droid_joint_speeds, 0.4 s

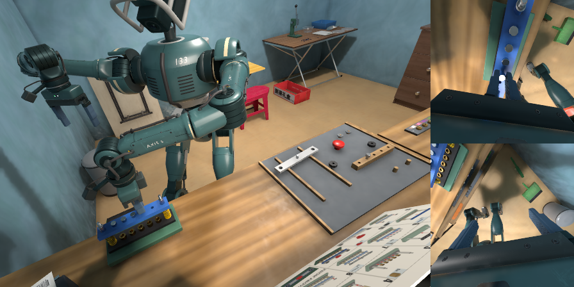R joints 128 65 -102 126 -65 99 -119, 329 -255 310, 0 0 -100, 0 -100 0, 110. L joints 89 8 -96 73 91 -83 13, 504 -8 127, 0 -1 -100, -79 -62 0, 14. Torso joints 322. Base. Camera 822 352 623, -76 -24 -60, -20 97 -13

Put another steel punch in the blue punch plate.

[0.00, 0.00, 0.00, 0.00, 0.00, 0.00, 0.00, 0.00, -0.04, 0.00, -0.01, -0.01, -0.03, 0.03, 0.00, 0.93, 0.000, 0.000, 0.000, 0.000]
